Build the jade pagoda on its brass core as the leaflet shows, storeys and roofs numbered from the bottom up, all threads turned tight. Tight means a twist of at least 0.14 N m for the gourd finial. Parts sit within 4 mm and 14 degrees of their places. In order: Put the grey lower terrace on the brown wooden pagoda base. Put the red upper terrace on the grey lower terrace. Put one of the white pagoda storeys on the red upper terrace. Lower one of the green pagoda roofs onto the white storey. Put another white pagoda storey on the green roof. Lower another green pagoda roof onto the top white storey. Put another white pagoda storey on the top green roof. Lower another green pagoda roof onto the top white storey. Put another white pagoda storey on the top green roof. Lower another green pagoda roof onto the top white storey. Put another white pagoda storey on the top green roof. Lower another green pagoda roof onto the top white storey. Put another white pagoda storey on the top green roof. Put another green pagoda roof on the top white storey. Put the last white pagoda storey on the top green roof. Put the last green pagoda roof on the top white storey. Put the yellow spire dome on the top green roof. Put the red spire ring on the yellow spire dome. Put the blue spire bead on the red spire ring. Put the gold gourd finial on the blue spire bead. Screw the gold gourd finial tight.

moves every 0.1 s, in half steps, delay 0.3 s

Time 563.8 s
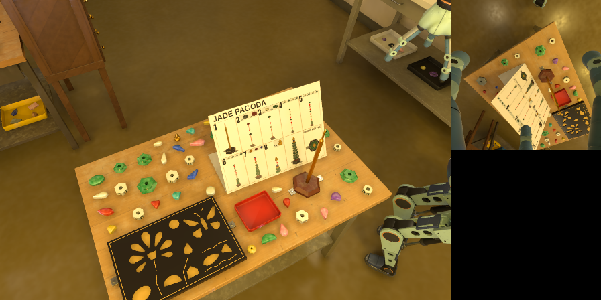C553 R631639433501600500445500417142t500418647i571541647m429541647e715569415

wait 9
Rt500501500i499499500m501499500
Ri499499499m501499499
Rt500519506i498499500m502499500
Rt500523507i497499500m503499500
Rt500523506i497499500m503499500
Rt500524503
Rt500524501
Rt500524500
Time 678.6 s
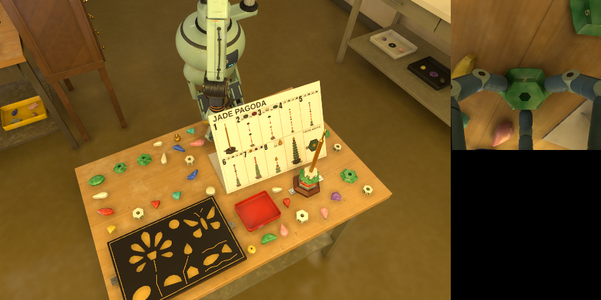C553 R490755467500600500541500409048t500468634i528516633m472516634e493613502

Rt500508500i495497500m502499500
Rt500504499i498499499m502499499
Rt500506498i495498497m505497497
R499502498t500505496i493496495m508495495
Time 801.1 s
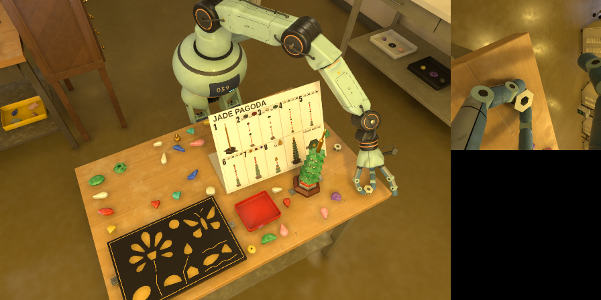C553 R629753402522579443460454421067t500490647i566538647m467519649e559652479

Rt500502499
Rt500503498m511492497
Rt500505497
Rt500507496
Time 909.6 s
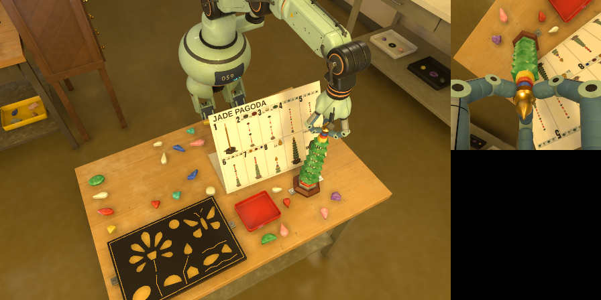C553 R572682406500600500431500573021t500480632i515509631m485509631e530619483

R500502500500470500500t500496500i504502500m497502500
R500502500500448500500
R500500500500428500500t500497500
R500498500498414501500t500499500i502501500m498502500
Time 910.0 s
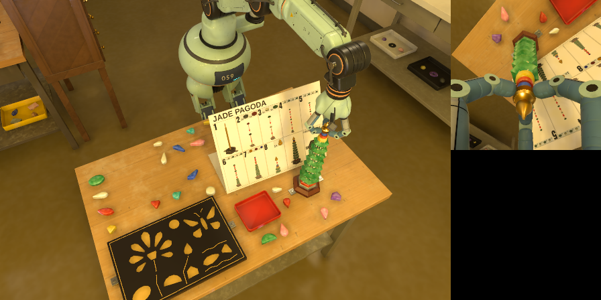C553 R572682406500600500426500568023t500478632i516510632m484509632e530619483

R500500500498402501500i502501501m498502501
R500500500501398502500t500500501i502501501m498501501
R500502500501398502500i502501501m498501501
R502500499500398500500
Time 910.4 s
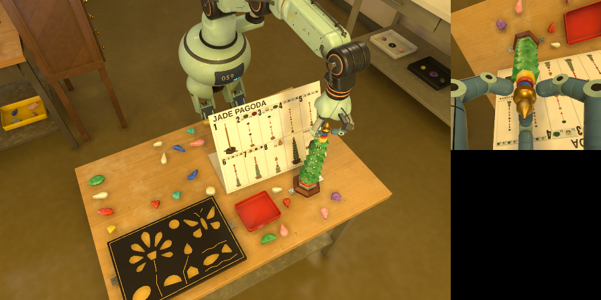C553 R572682406500600500403500523030t500475632i519511631m481511631e530619483

R500498500500396500500
R500500500498398501500
R500502500498398501500
R500500500501396502500
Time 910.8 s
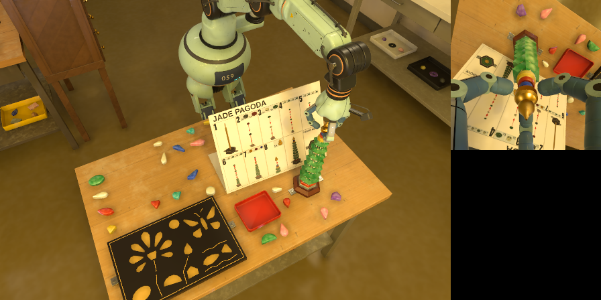C553 R572682406500600500414500449033t500475633i521512632m479512632e530620483

R500500500501398502500
R500500500500398500500
R500500500500398500500
R500500500498396501500
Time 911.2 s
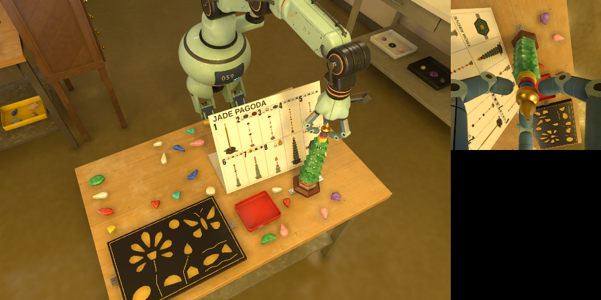C553 R572682406500600500475500403033t500475633i521512632m479512632e530620483

R500500500498398501500
R500498500499398503500
R500500500501398502500
R500502500501398502500
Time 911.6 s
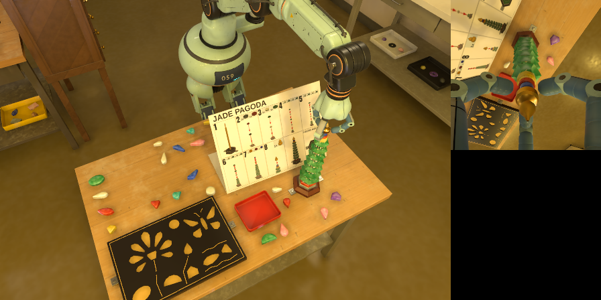C553 R572682406500600500550500413033t500475633i521512632m479512632e530619483

R500500500500398500500
R500500500498398501500
R500500500498396501500
R500500500501398502500
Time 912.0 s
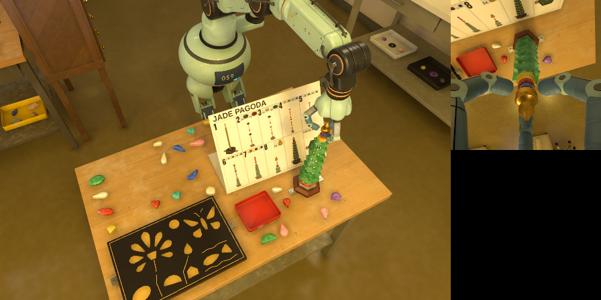C553 R572682406500600500596500473033t500475633i521512632m479512632e530620483

R500500500501396502500
R500500500498398501500
R501500502498398501500
R500500500500396500500
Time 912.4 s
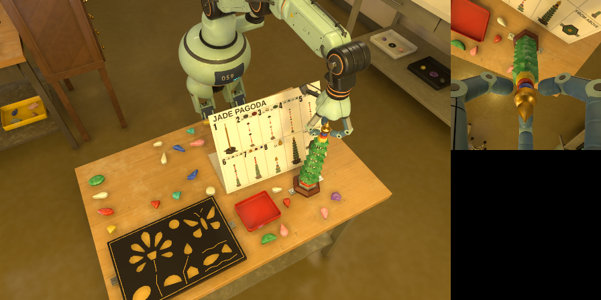C553 R572682406500600500588500548033t500475633i521512632m479512632e531620483

R500500500500400500500
R500500500498412501500
R500498500498432501500
R500500500500462500500
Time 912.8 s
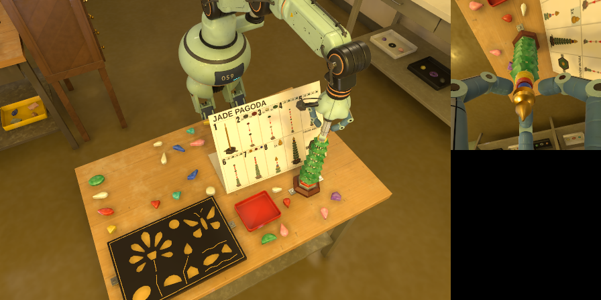C553 R572682406500600500529500596033t500475633i521512632m479512632e530620483

hold
R500500500500498500500
hold
hold
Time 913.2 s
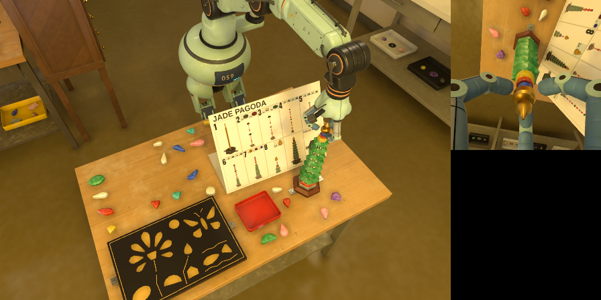C553 R572682406500600500479500598033t500475633i521512632m479512632e530619483

R500500500500504500500t500506500i496498500m504498500
R499500498500506500500
R500500500500508500500i496498500m504498500
R500500500500510500500t500499499i496498500m504497500
